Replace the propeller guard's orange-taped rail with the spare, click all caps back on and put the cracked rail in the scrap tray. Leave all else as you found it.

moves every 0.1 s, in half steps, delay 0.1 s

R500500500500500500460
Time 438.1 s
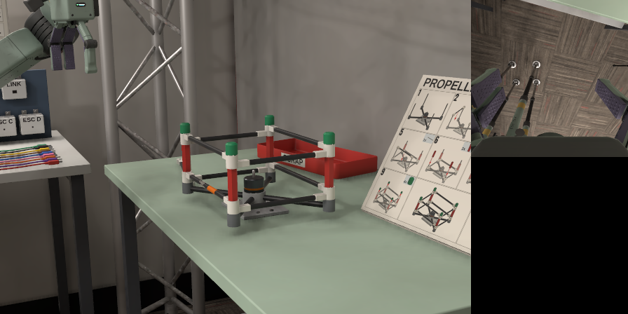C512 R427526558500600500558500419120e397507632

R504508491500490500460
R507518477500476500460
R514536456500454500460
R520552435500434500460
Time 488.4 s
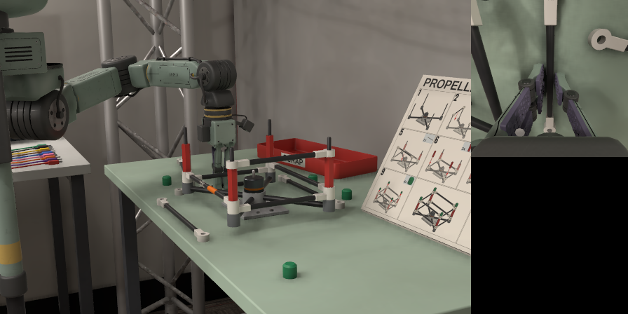C512 R491596619500600500461500592019e427538683

R500490500
R500470498
R506442489500500500503
R514416472e525452479
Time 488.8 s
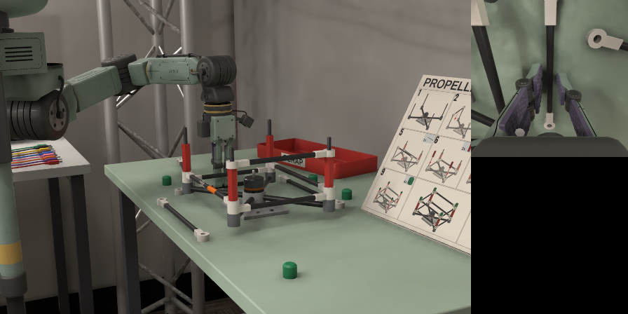C512 R491592619500600500461500592021e427537683

R523412448e546444465
R530426425e565450453
R538442408e580460441
R542458401e582464434
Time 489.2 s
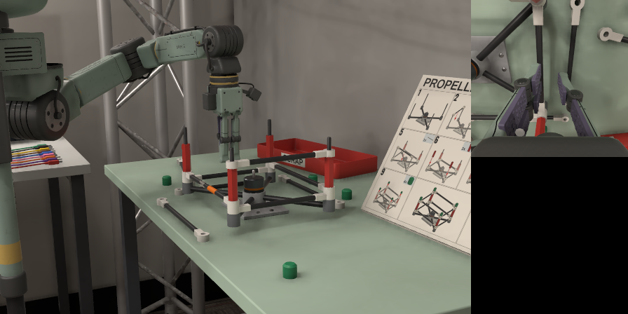C512 R496575607500600500461500592024e435527676

R545464395e584468424
R543468397e576474422
R545468395e573476415
R543468397e566478412
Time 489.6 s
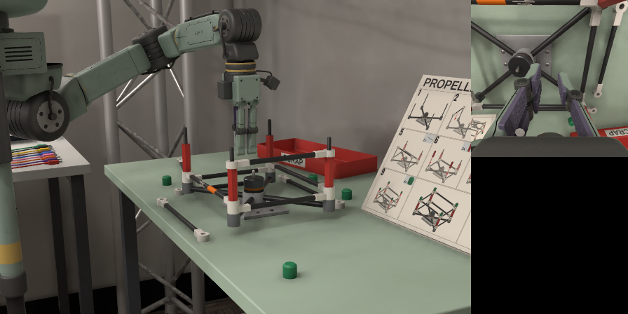C512 R505568586499600500461500592024e452520661

R543468397e559478408
R545468397e553482403
R545468397e550486400
R541470402e542488401
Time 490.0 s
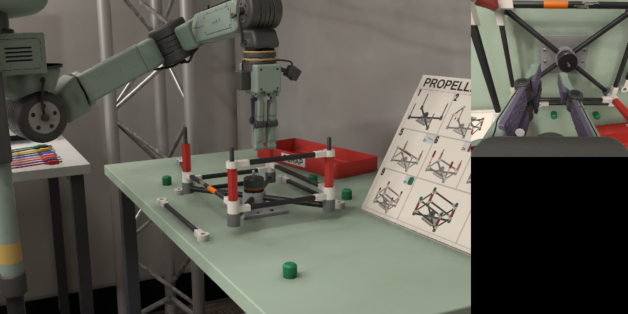C512 R514561564499600500461500592024e465516642

R536474416e531490413
R531480433
R522490456
R511504476
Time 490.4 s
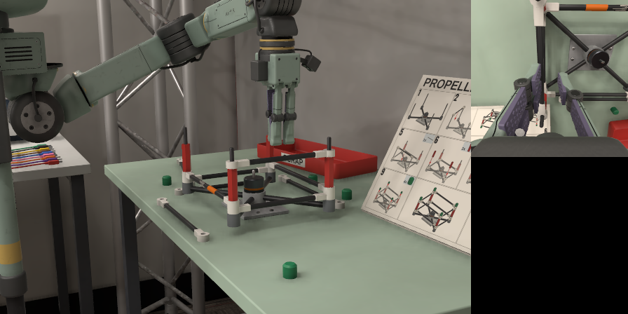C512 R521556548499600500461500592024e472514623

R504512489
hold
R502502500
hold
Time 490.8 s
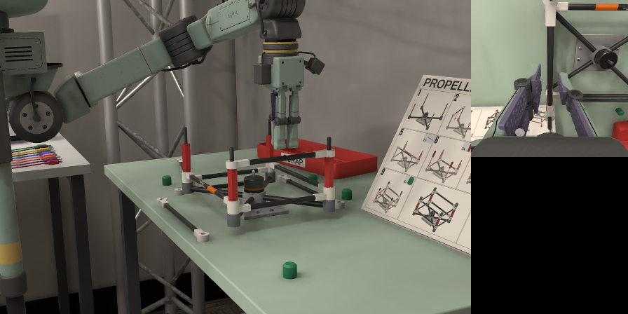C512 R522557545500600500461500592024e474515619

hold
hold
R500516502
R500532502
R502538500e503512507
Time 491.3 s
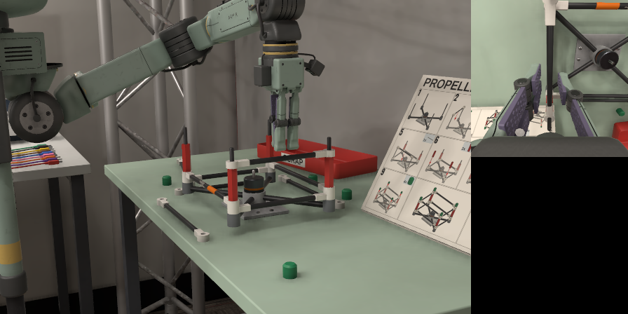C512 R522559546500600500461500592024e474516620

R500530500500500500476
R500516500
R500508500
hold
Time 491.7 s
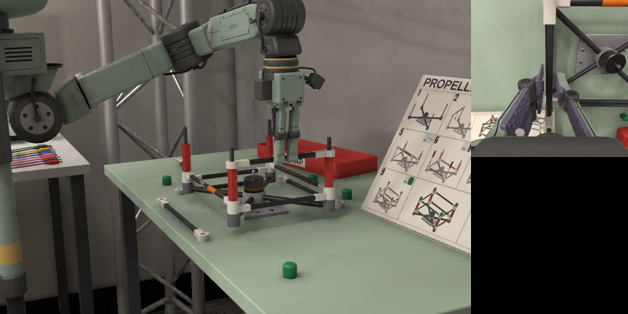C512 R522564546500600500461500592013e474518621

hold
R500480500
R500458500
R500438500
